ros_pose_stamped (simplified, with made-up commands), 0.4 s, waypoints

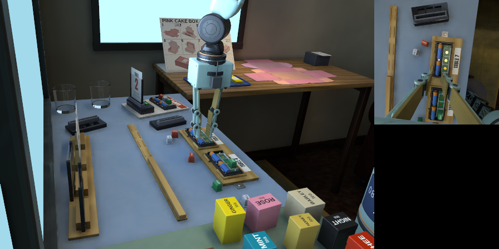R 638 -239 938, 1 -1 -100, -96 -29 -1, 30. Base. Camera 771 753 1402, -7 -91 -41, -100 5 7
pose: {position: {x: 0.6380, y: -0.2387, z: 0.9378}, orientation: {x: 0.802, y: -0.598, z: 0.007, w: 0.001}}
gripper: {position: 0.0300}
base: {forward: 0.0000, left: 0.0000, turn_left: 0.000}

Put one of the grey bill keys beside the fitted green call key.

pose: {position: {x: 0.5949, y: -0.1005, z: 0.9370}, orientation: {x: 0.781, y: -0.624, z: 0.000, w: 0.001}}
base: {forward: -0.0001, left: -0.0001, turn_left: 0.000}
